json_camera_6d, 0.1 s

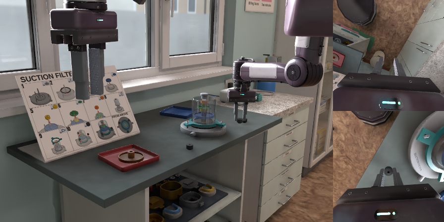R 314 29 1454, 0 97 25, -100 -1 4, 23. L -122 -34 541, -1 97 25, -37 23 -90, 30. Base. Camera 438, 1 -97 -25
{"right": {"position": [0.314, 0.029, 1.454], "rotation": [-0.040, 0.253, -0.967, -0.999, -0.013, 0.038], "gripper": 0.023}, "left": {"position": [-0.122, -0.034, 0.541], "rotation": [0.930, 0.099, -0.354, -0.367, 0.230, -0.901], "gripper": 0.030}, "base": [0.000, 0.000, 0.000]}

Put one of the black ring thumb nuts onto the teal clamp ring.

{"right": {"position": [0.301, 0.022, 1.436], "rotation": [0.426, 0.227, -0.876, -0.905, 0.096, -0.415], "gripper": 0.012}, "left": {"position": [-0.123, -0.034, 0.541], "rotation": [0.930, 0.098, -0.354, -0.367, 0.229, -0.902], "gripper": 0.030}, "base": [0.000, 0.000, 0.000]}
